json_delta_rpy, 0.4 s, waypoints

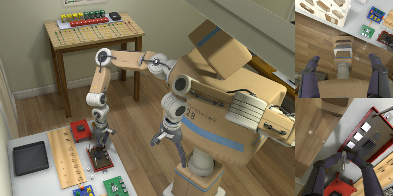R 203 -495 865, 0 -1 -100, 98 18 0, 7, tips 0 -11 146, 0 12 146. L 284 -21 1233, 0 0 -100, 0 -100 0, 126, tips 0 75 146, 0 -74 147. Base. Camera 925 390 2095, -60 -50 -62, -66 75 5

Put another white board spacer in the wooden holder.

{"right": {"position": {"x": 5.4, "y": 0.6, "z": 82.4}, "rotation": {"roll": 0.4, "pitch": -0.1, "yaw": 2.0}, "grip": 0.00, "thumb": {"thumb_x": 0.0, "thumb_y": 12.8, "thumb_z": -5.8}, "index": {"index_x": 0.0, "index_y": -14.2, "index_z": -6.3}}, "left": {"position": {"x": -0.1, "y": 0.4, "z": 0.1}, "rotation": {"roll": -0.1, "pitch": -0.1, "yaw": 0.0}}}
